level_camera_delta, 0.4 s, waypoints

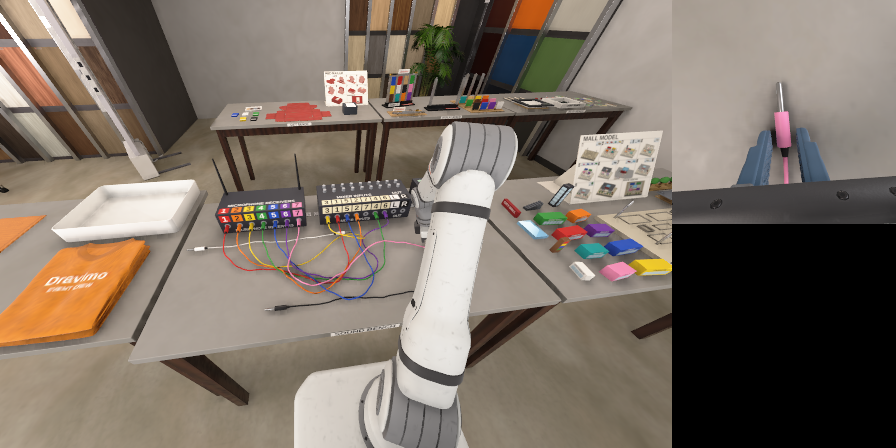R 352 623 555, 32 94 -11, -29 -1 -96, 24. Base. Camera 1491, 0 68 74, 100 0 0

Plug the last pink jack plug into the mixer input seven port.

R500505500500500500500 B500500500
